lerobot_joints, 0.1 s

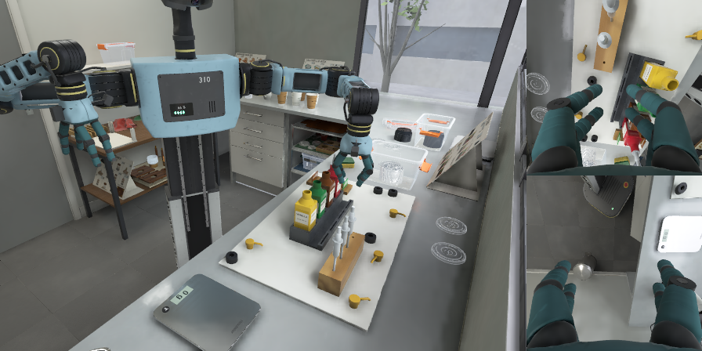R joints 100 93 -71 142 113 -108 18, 280 -300 364, 0 0 -100, 83 56 0, 112, tips 19 -66 131, 19 66 131, -19 66 131, -19 -66 131. L joints 80 72 -79 102 -92 93 -102, 456 363 248, -1 0 -100, -66 -75 1, 31, tips 19 24 131, 19 -24 132, -19 -24 131, -19 24 131. Torso joints 882. Base. Camera 1114 -191 667, -82 35 -45, 39 92 0
{"right_j1.pos": 99.6, "right_j2.pos": 92.8, "right_j3.pos": -71.0, "right_j4.pos": 141.6, "right_j5.pos": 112.8, "right_j6.pos": -107.6, "right_j7.pos": 18.0, "right_grip.pos": 100, "right_thumb_x.pos": 18.6, "right_thumb_y.pos": -65.9, "right_thumb_z.pos": 131.1, "right_index_x.pos": 18.6, "right_index_y.pos": 65.7, "right_index_z.pos": 131.2, "right_middle_x.pos": -18.6, "right_middle_y.pos": 65.7, "right_middle_z.pos": 131.2, "right_ring_x.pos": -18.6, "right_ring_y.pos": -65.7, "right_ring_z.pos": 131.2, "left_j1.pos": 80.1, "left_j2.pos": 72.4, "left_j3.pos": -78.6, "left_j4.pos": 102.4, "left_j5.pos": -92.0, "left_j6.pos": 93.1, "left_j7.pos": -101.8, "left_grip.pos": 28, "left_thumb_x.pos": 18.9, "left_thumb_y.pos": 23.7, "left_thumb_z.pos": 131.2, "left_index_x.pos": 18.6, "left_index_y.pos": -23.5, "left_index_z.pos": 131.7, "left_middle_x.pos": -18.6, "left_middle_y.pos": -23.8, "left_middle_z.pos": 131.1, "left_ring_x.pos": -18.6, "left_ring_y.pos": 24.2, "left_ring_z.pos": 130.9, "t1.pos": 882.2, "forward.pos": 0.0, "left.pos": 0.0, "turn_left.pos": 0.0}

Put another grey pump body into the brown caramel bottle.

{"right_j1.pos": 99.6, "right_j2.pos": 92.9, "right_j3.pos": -70.9, "right_j4.pos": 141.7, "right_j5.pos": 113.0, "right_j6.pos": -107.7, "right_j7.pos": 18.0, "right_grip.pos": 100, "right_thumb_x.pos": 18.6, "right_thumb_y.pos": -65.8, "right_thumb_z.pos": 131.2, "right_index_x.pos": 18.6, "right_index_y.pos": 65.7, "right_index_z.pos": 131.2, "right_middle_x.pos": -18.6, "right_middle_y.pos": 65.7, "right_middle_z.pos": 131.2, "right_ring_x.pos": -18.6, "right_ring_y.pos": -65.7, "right_ring_z.pos": 131.2, "left_j1.pos": 82.4, "left_j2.pos": 60.9, "left_j3.pos": -81.6, "left_j4.pos": 90.5, "left_j5.pos": -94.0, "left_j6.pos": 91.6, "left_j7.pos": -110.4, "left_grip.pos": 28, "left_thumb_x.pos": 18.9, "left_thumb_y.pos": 23.7, "left_thumb_z.pos": 131.2, "left_index_x.pos": 18.6, "left_index_y.pos": -23.6, "left_index_z.pos": 131.6, "left_middle_x.pos": -18.6, "left_middle_y.pos": -23.7, "left_middle_z.pos": 131.3, "left_ring_x.pos": -18.6, "left_ring_y.pos": 24.0, "left_ring_z.pos": 131.2, "t1.pos": 881.9, "forward.pos": 0.2, "left.pos": -0.1, "turn_left.pos": 0.0}
